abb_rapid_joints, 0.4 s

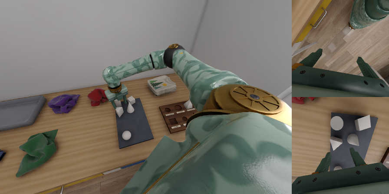R joints 92 46 -103 94 112 -88 88, 499 -256 127, -1 0 -100, -23 -97 0, 59. L joints 87 94 -90 137 114 -100 -17, 296 380 194, -1 0 -100, -100 3 1, 110. Torso joints 343. Base. Head -49 46. Camera 118 -60 601, 46 -52 -72, -75 -66 0
T_ROB_R: MoveAbsJ [92.3,45.9,-103.4,94.2,111.7,-88.0,88.4], vmax, fine, tool0;
T_ROB_R: g_MoveTo 59.0;
T_ROB_L: MoveAbsJ [86.6,93.7,-89.7,136.9,114.3,-100.1,-17.1], vmax, fine, tool0;
T_ROB_L: g_MoveTo 110.0;
Set_torso [343.1];
Set_base [0.0,0.0,0.0];
Set_head [-48.7,45.8];

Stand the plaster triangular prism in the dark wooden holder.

T_ROB_R: MoveAbsJ [90.6,41.8,-102.6,87.9,111.2,-86.9,86.0], vmax, fine, tool0;
Set_base [0.0,0.1,0.0];
